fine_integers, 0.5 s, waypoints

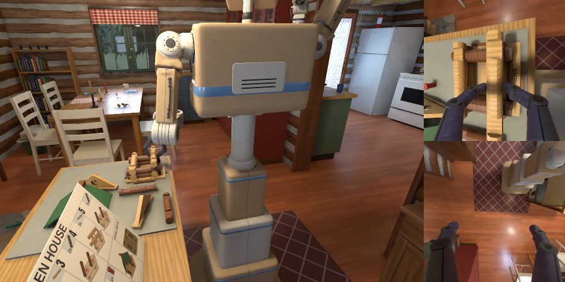R 284 -378 544, 0 0 -100, 0 100 0, 126, tips 0 -74 146, 0 74 147. L 233 388 99, 25 27 -93, 4 -96 -27, 24, tips 0 22 145, 0 -19 145. Base. Camera -867 344 635, 89 -21 -40, -24 -97 -1
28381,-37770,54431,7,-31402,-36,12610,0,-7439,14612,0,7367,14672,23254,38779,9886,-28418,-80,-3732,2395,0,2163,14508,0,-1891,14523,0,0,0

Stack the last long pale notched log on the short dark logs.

28371,-37726,54464,6,-31413,-31,12610,0,-7436,14613,0,7361,14675,23623,38913,8325,-28452,-94,-3627,965,0,-98,13526,0,1116,13121,5,-16,-1
